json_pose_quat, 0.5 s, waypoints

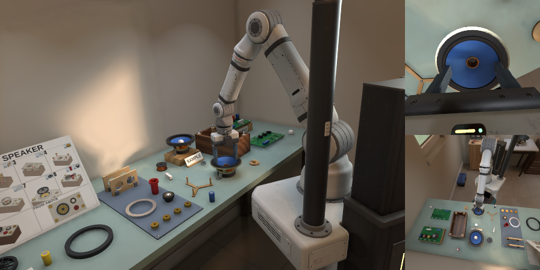R 479 160 877, 0 1 -100, -2 -100 -1, 78. Base. Camera -571 571 1394, 90 -27 -33, -31 -95 -8
{"arm": {"position": [0.479, 0.160, 0.877], "rotation": [0.003, -1.000, 0.012, 0.002], "gripper": 0.078}, "base": [0.000, 0.000, 0.000]}

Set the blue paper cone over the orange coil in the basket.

{"arm": {"position": [0.479, 0.160, 0.875], "rotation": [0.003, -1.000, 0.017, 0.002], "gripper": 0.069}}
